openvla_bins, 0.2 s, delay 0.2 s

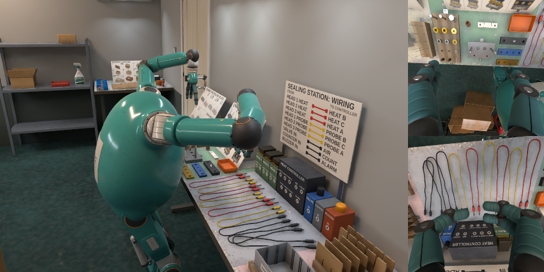R 157 77 1235, -2 94 33, -29 -32 90, 21, tips 0 -20 129, 12 19 131, -12 19 131. L -64 -206 1725, -1 94 34, 31 33 -89, 126, tips 0 75 145, 12 -74 147, -12 -74 147. Base. Camera 733, 1 -94 -34

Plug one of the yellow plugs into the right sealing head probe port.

138 139 146 130 128 129 125 128 121 138 128 134 139 128 134 139 128 128 128 128 128 128 255 128 128 128 128 128 128 128 128 128 128 128 128
